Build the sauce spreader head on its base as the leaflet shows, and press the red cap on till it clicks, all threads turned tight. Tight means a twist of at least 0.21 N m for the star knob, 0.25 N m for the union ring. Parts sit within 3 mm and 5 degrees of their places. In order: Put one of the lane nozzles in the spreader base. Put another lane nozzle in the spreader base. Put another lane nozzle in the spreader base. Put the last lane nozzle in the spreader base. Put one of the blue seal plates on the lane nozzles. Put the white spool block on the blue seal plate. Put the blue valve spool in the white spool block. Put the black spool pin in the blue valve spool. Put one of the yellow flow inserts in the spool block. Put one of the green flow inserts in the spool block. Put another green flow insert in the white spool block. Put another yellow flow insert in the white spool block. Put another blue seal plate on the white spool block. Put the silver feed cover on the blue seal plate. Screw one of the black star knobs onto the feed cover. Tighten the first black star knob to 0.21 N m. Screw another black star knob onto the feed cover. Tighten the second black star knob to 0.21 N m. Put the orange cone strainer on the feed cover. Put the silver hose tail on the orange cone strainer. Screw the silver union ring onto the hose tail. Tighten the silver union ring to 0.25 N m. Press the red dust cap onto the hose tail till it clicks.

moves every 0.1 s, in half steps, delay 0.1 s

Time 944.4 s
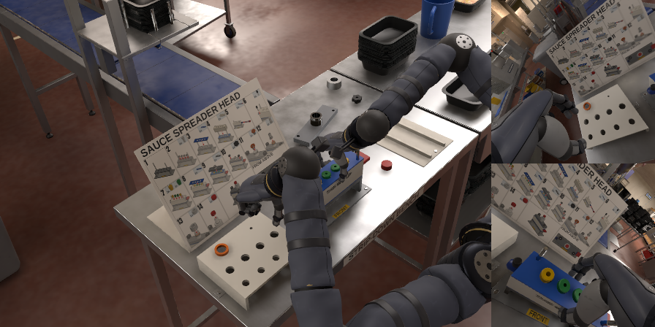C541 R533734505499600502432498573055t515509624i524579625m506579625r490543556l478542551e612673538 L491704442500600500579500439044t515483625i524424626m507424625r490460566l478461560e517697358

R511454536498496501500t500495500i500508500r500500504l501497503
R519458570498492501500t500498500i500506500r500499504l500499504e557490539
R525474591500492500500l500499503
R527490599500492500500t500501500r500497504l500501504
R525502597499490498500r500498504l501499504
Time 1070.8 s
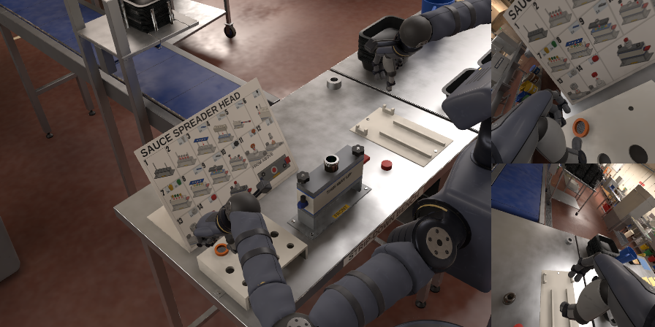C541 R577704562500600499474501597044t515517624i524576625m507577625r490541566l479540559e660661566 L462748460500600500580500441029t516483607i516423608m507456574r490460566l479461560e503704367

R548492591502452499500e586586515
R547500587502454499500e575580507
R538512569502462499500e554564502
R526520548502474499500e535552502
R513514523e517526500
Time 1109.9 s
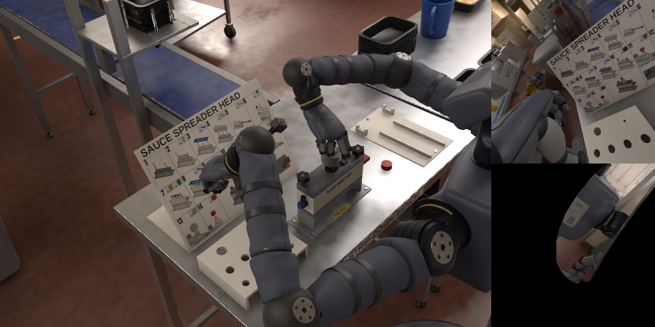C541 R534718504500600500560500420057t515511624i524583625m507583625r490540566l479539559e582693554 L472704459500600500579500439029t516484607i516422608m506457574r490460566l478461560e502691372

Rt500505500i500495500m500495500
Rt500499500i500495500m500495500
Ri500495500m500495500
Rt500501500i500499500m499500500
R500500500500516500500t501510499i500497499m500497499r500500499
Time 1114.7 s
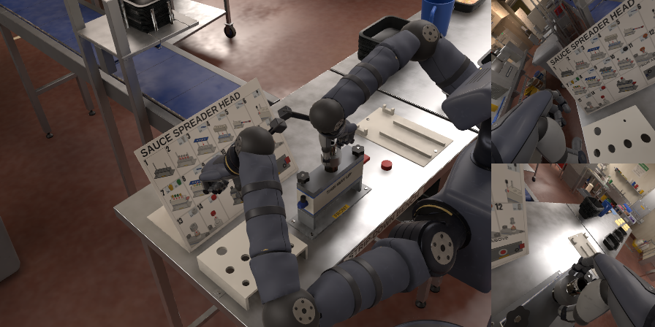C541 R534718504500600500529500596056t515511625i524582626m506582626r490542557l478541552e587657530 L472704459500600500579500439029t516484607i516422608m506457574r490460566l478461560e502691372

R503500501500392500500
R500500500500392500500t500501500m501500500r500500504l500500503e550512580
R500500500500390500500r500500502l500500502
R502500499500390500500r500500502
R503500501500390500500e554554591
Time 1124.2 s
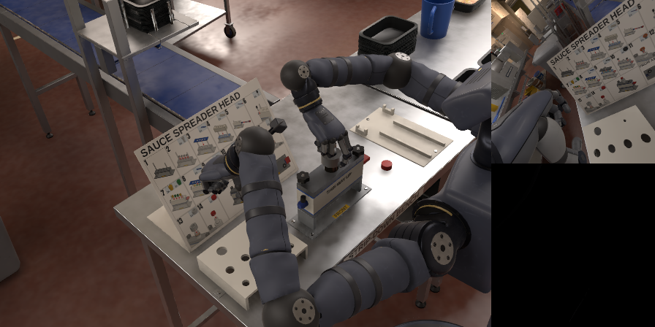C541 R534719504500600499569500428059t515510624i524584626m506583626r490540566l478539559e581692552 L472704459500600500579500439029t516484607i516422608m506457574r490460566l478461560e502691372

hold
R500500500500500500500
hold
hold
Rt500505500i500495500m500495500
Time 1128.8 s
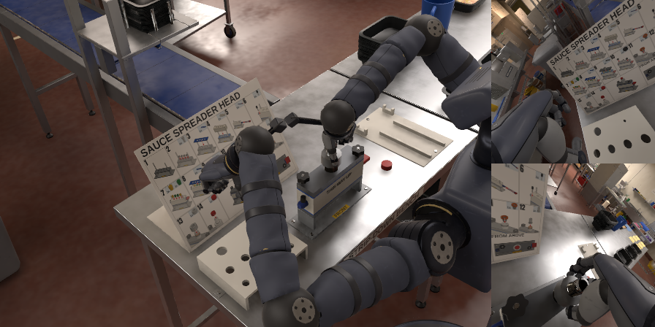C541 R534719504499600500517500599044t503517623i527574625m508577626r490543555l478542551e589656530 L472704459500600500579500439029t516484607i516422608m506457574r490460566l478461560e502691372

R501494497t501495500i499504500m500504500
R502474499t506490501i499511500m499511500r500499502l500499501
R503452503500494500500t508493501i497510500m499508500r500498506l501498505
R521438516500472500500t508496501i498505500m499502500r500498504l501499504
R540440532500446500500t505500500r500498506l501499506e578462550
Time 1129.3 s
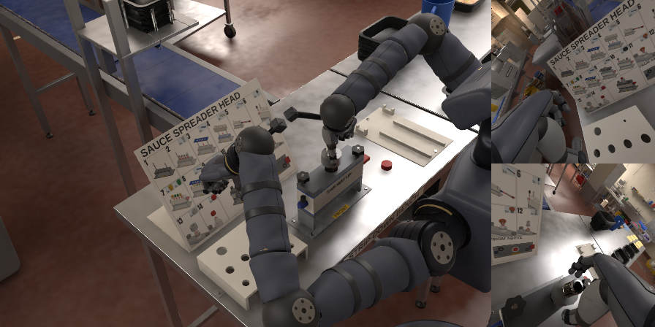C541 R534716504500600500518500598061t507509624i526584626m508586626r490543557l478541551e590654530 L472704459500600500579500439029t516484607i516422608m506457574r490460566l478461560e502691372

R558472549500422500500t503501500r500499505e600478587
R570508557500408500500i500499500m499499499l500499504e609512618
R573534561499402498500l500500502e615546635
R573548559499400498500r500500501e623574634
R571558555500402500500r500500501
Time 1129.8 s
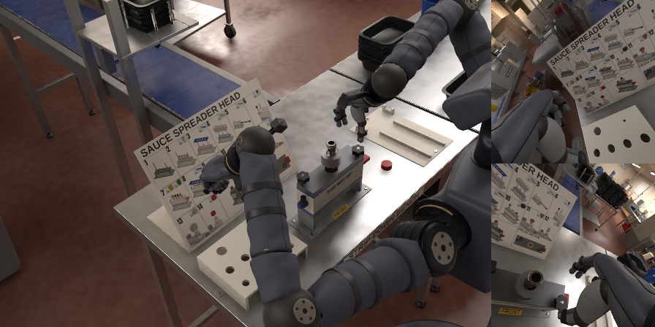C541 R549710516500600500448500585063t514508624i524586626m506585625r490540565l478539559e616654555 L472704459500600500579500439029t516484607i516422608m506457574r490460566l478461560e502691372

R569564554500404500500
R567570554500408500500t501500500
R564574553500414500500e649626546
R560578548502420499500
R554582542502424499500
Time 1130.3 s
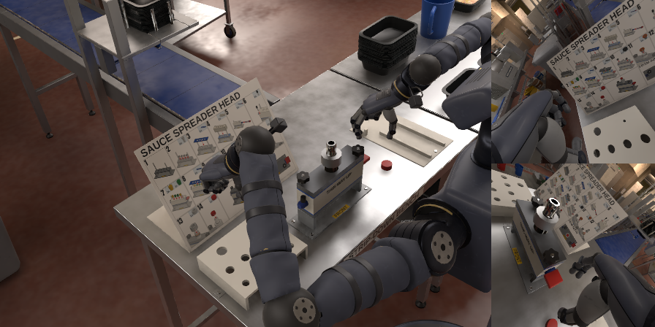C541 R567728531500600500401500515062t515508624i524586626m506585625r490540566l478539560e653685580 L472704459500600500579500439029t516484607i516422608m506457574r490460566l478461560e502691372

R547590536500434500500
R537592531500448500500
R523582521500466500500
R510562509500484500500
R503534503
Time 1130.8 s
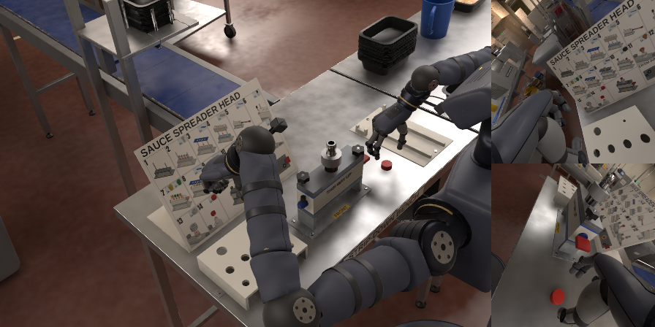C541 R578751540500600500407500462062t515508624i524586626m506585625r490540566l478539560e675705578 L472704459500600500579500439029t516484607i516422608m506457574r490460566l478461560e502691372

hold
R500500500
hold
Rt500505500i499496500m500496500
R500508500i499495500m500495500
R499516498t500505500m500495500
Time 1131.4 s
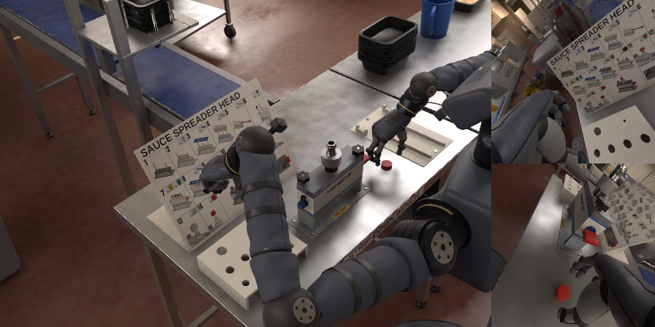C541 R579755540500600500408500460061t515509624i524585626m506584625r490540566l478539560e675706578 L472704459500600500579500439029t516484607i516422608m506457574r490460566l478461560e502691372

R502524499t500505500i500495500m500495500
R502528499i500495500m500496500
R500524500i500499500m500499500
R500520500t500513498i500494499m500494499r500500498l500500498
Rt500503500i500498500m500499500r499500500l501500500
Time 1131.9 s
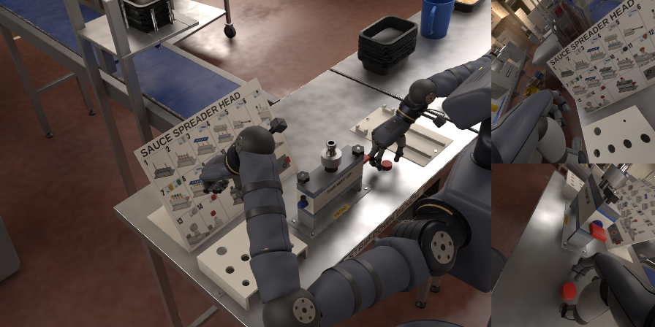C541 R579761540500600500408500460047t515516624i523577626m506577625r490540566l478539560e675708578 L472704459500600500579500439029t516484607i516422608m506457574r490460566l478461560e502691372

R500504500t501510499i500493499m500494499r500500498l501500499
R500500500t500494501i500502500m500502501r500500501l500500501
hold
Rl500500501
Rt500504500i500496500m500496500
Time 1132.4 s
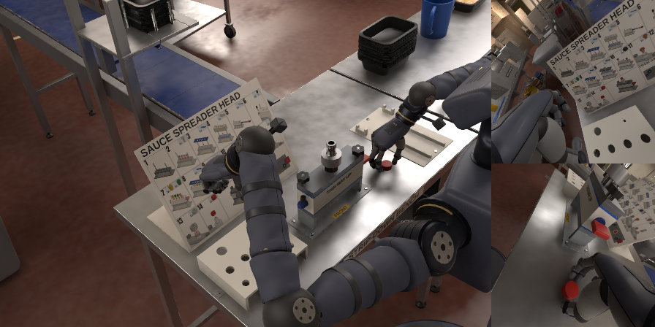C541 R579763540500600500408500460040t515520624i523575625m506575625r490540565l479539559e675709578 L472704459500600500579500439029t516484607i516422608m506457574r490460566l478461560e502691372

Ri500496500
Ri500496500m500495500
Rt500504500i500496500m500495500
Rt500504500i500496500m500495500
Ri500496500m500495500
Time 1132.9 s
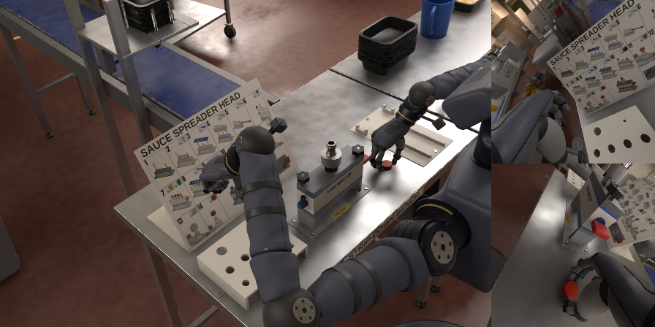C541 R579762540500600500408500460032t516524624i523571625m506570625r490540566l479539560e675709578 L472704459500600500579500439029t516484607i516422608m506457574r490460566l478461560e502691372

Rt499504500i500496500m500495500
Rt499499500i500496500m501500500
Ri500496500
Rt500506499i500499500m500497499
Rt502516497i500497499m499492498r500500498l500500498
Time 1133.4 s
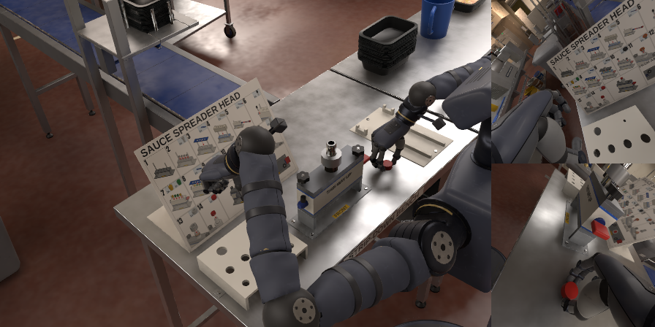C541 R579762540500600500408500460028t515524625i524565625m507567626r490540566l479539560e675709578 L472704459500600500579500439029t516484607i516422608m506457574r490460566l478461560e502691372

Rr500500497l501500497
R500496500t502515496i499495498m500492497r500500497
R500476500t501515496i499493498m500491497r500500497l501501497
R499450498r500500497e499476498
R493420494t500515495m500491496r500500497l500500498
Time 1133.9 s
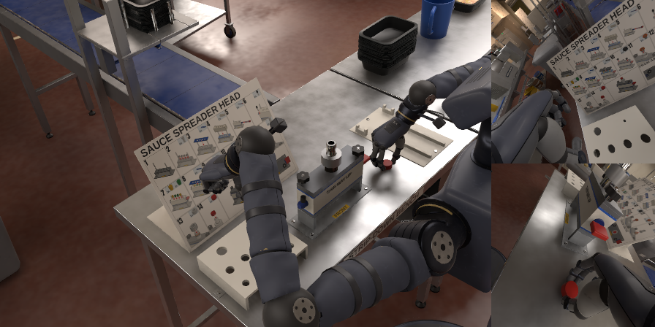C541 R579760540500600500408500460024t516527624i524566625m506566626r490540562l479539556e675708578 L472704459500600500579500439029t516484607i516422608m506457574r490460566l478461560e502691372

R483402489t500516495r500500497l500500498
R471398479t501517495i498493498m500490496l500500498
R459402470t501519494i498492498m499489496r500501498l500501498
R449408465t501521494i498491498r500501498l500501498
R443414461e417438505
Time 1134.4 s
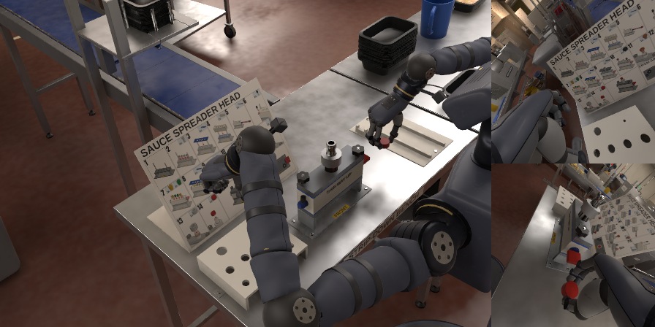C541 R573736536500600500408500460023t516527624i523565625m506566625r490540558l479540553e666698580 L472704459500600500579500439029t516484607i516422608m506457574r490460566l478461560e502691372

R439420456i499491497r499501499l500501499
R434424454m500488496
R431428451
R428432450r500502499
R426438448e412444468
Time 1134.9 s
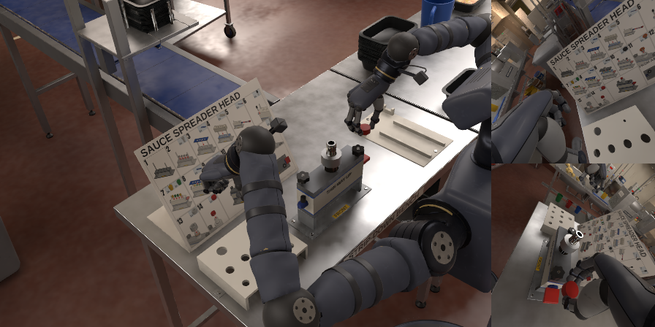C541 R556714524500600500408500460023t515527624i524565625m506566626r490542557l478542551e642682579 L472704459500600500579500439029t516484607i516422608m506457574r490460566l478461560e502691372

R423444445e413446459
R419456442e411454456
R420470444
R440496458501500502500
R463518475
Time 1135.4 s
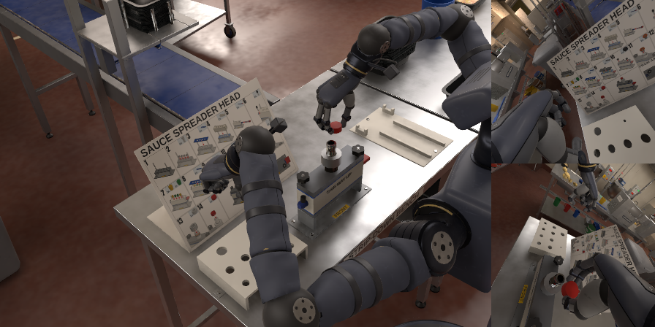C541 R535701509501600500408501460023t515527624i524565625m506566626r490543556l478542551e618669569 L472704459500600500579500439029t516484607i516422608m506457574r490460566l478461560e502691372

R483518489
R495508498
R500504500
R499502498
hold
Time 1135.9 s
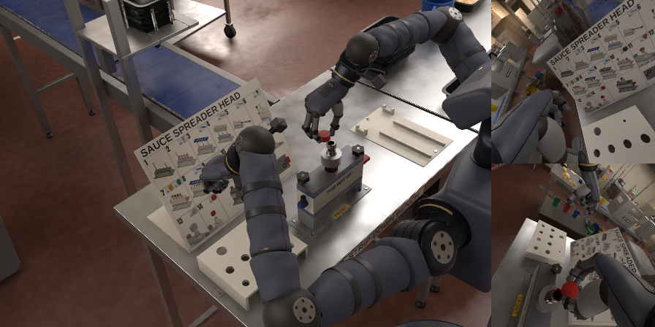C541 R530704506500600500408500460023t515527624i524565625m506566626r490543556l478542551e612669566 L472704459500600500579500439029t516484607i516422608m506457574r490460566l478461560e502691372

hold
R510502498
R519506493
R523506492503500501500
R519506493
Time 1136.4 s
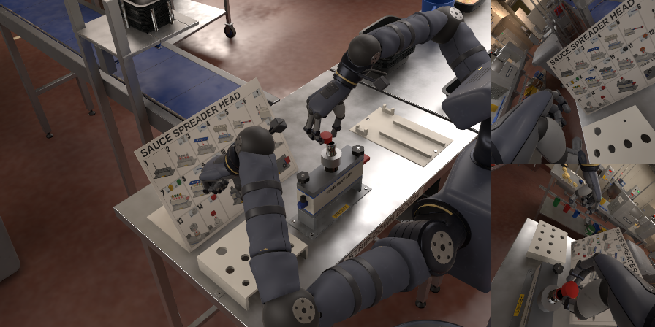C541 R531705505500600500408500460023t515527624i524565625m506566626r490543556l478542551e613670567 L472704459500600500579500439029t516484607i516422608m506457574r490460566l478461560e502691372

R511504494
R503504497
R500504500
R500506500
R500506500
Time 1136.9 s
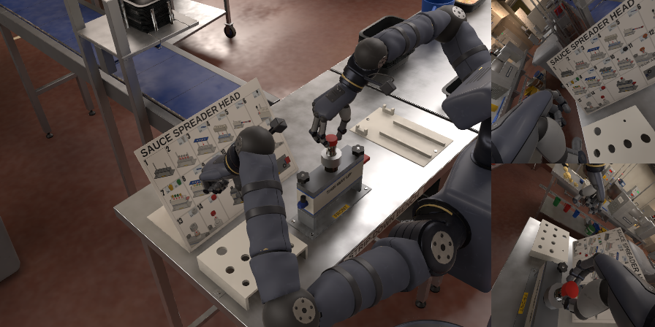C541 R534706504499600501408500460023t515527624i524565625m506566626r490543556l478542551e614669567 L472704459500600500579500439029t516484607i516422608m506457574r490460566l478461560e502691372

R503506501
R503508501e504498499
R500512500
hold
hold
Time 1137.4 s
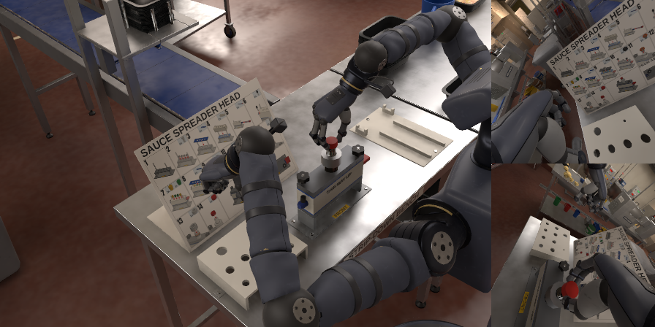C541 R534708504499600501408500460023t515527624i524565625m506566626r490543556l478542551e615669567 L472704459500600500579500439029t516484607i516422608m506457574r490460566l478461560e502691372

hold
R500504500t502529489i498486496m500484493
R500508500t503533487i497485495m500482491
R500510500t503534486i497484494m499481491
R500512500
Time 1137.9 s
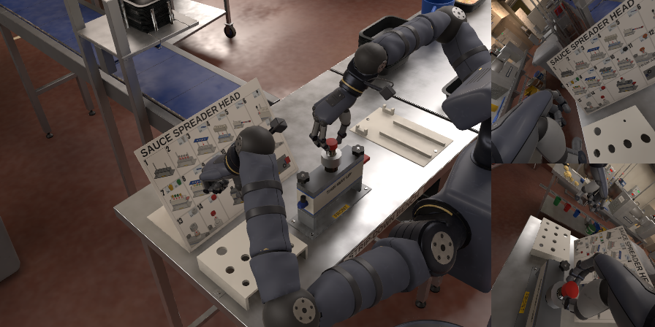C541 R534709504499600501408500460022t515527624i524564625m506565625r490543556l478542551e615670567 L472704459500600500579500439029t516484607i516422608m506457574r490460566l478461560e502691372

R500516500t504535486i498484495
R501518502
R499520503
R498522501
hold
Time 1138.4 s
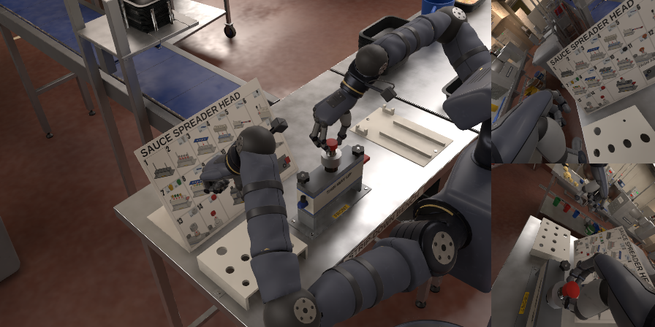C541 R534710504498600501408499460022t515527624i523564625m504565625r490543556l478542551e615670568 L472704459500600500579500439029t516484607i516422608m506457574r490460566l478461560e502691372

hold
R499512503
R499504503t504535485m501483493
R498496501
R500492500
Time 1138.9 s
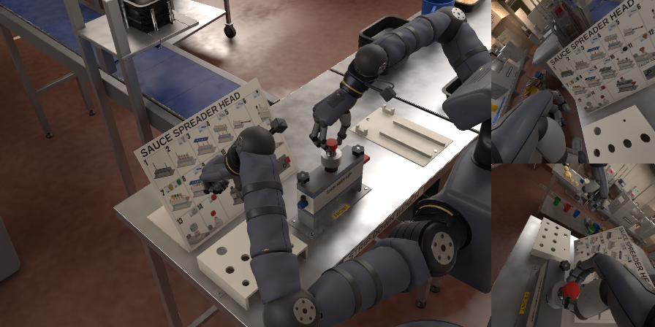C541 R534710504499600501408500460022t515527624i523564625m505565625r490543556l478542551e615670568 L472704459500600500579500439029t516484607i516422608m506457574r490460566l478461560e502691372

R500492500
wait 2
Rt501518495i499492498m500490497
R500492500500498500500t500500499i500499500m500499500
Rt500499500i500501500m500501500
R500494500500500500500t500498500i500503500m500502500
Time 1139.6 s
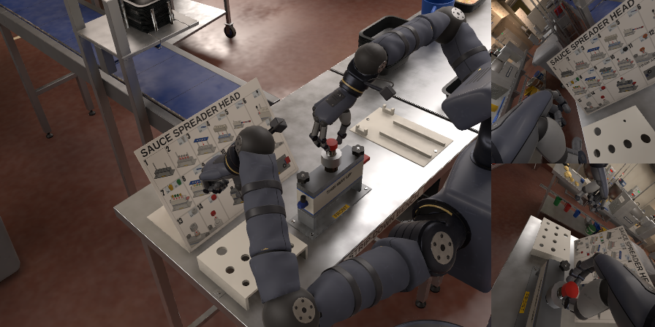C541 R534709504499600501408500460024t515526624i524565626m505566626r490543556l478542551e615670568 L472704459500600500579500439029t516484607i516422608m506457574r490460566l478461560e502691372

Rt500498500i500504500m500504500
R502498499t500494500i500508500m500508500r500499502l500499501
R503480501t500492500i500508500m500508500r500496503l500500503
R505462509500504500500t500494500i500506500m501506500r500499505l500499503e512482493
R523458534500514500500t500498500i500503500r500499503l501498506e540480505
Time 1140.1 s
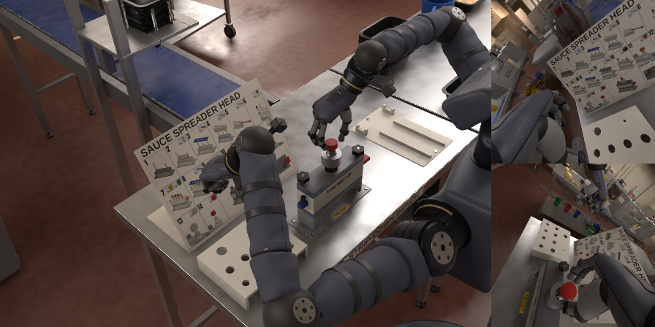C541 R534707504499600501408500460039t515519625i524573626m505574626r490541558l478541552e615670567 L472704459500600500579500439029t516484607i516422608m506457574r490460566l478461560e502691372

R544464563500526500500r500500502e568486516
R557474579500534500500m500500499r500501504l500500503e580496522
R559484585500536500500r500501504l500500502e584502520
R557490586499534498500e583508519
R556492584499534498500r500499501e582512515
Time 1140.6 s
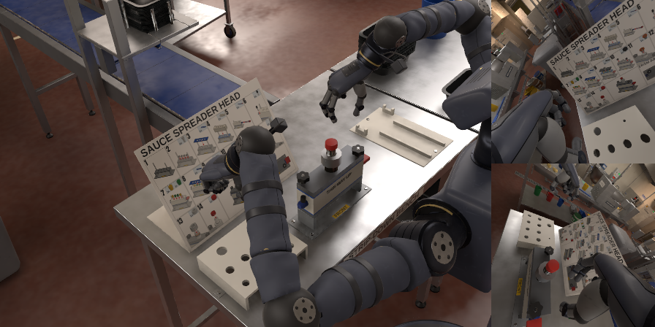C541 R545698520499600501402499482044t515517625i524576626m506576625r490541564l478540558e632667571 L472704459500600500579500439029t516484607i516422608m506457574r490460566l478461560e502691372

R555494582500536500500r500499501e578514510
R558496583502536499500e575516507
R559498585501536497500
R559500585499536498500r500500501
R556500584500536500500
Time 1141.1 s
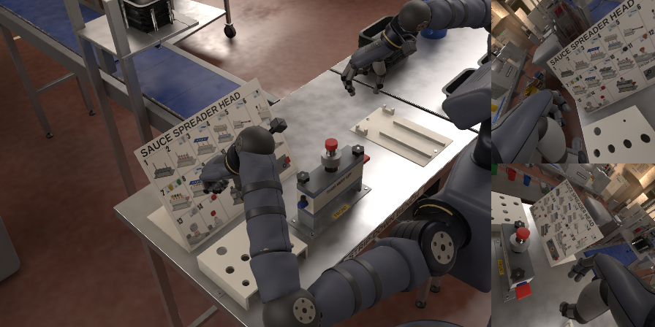C541 R559697540500600501401500512044t515517625i524576626m506576625r490541565l478539559e653672574 L472704459500600500579500439029t516484607i516422608m506457574r490460566l478461560e502691372

R556502584500536500500
R556504584502534499500e556526497
R556506584502534499500e553526493
R556506584500536500500e549528493
R556510584499536498500
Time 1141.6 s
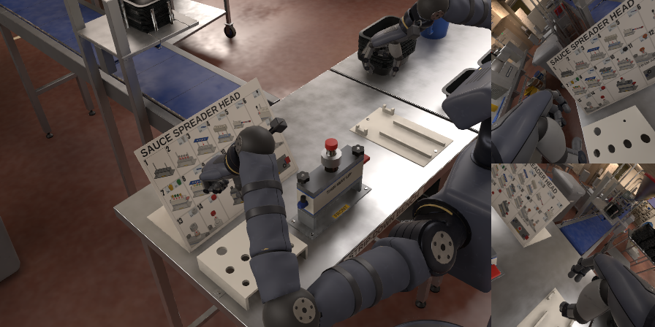C541 R576698565500600500412499547044t515517625i524576626m506576625r490540566l478539559e670680574 L472704459500600500579500439029t516484607i516422608m506457574r490460566l478461560e502691372

R555514582501536497500
R553520576502532499500
R541524560500524500500
R528526541500518500500
R511518519
